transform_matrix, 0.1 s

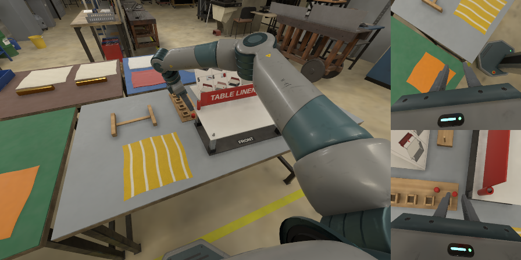R 731 -195 91, 0 -41 -91, -100 0 0, 36. L 407 436 256, 24 -24 -94, -71 -70 0, 45. Base. Camera 131 -23 555, 66 -22 -72, -31 -95 0
right matrix: -0.002 -1.000 -0.002 0.731 -0.912 0.002 -0.410 -0.195 0.410 0.001 -0.912 0.091; gripper: 0.036
left matrix: 0.660 -0.711 0.241 0.407 -0.668 -0.703 -0.244 0.436 0.343 0.000 -0.939 0.256; gripper: 0.045
base: 0.000 0.000 0.000

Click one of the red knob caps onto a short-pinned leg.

right matrix: -0.002 -1.000 -0.003 0.734 -0.912 0.003 -0.410 -0.207 0.410 0.002 -0.912 0.060
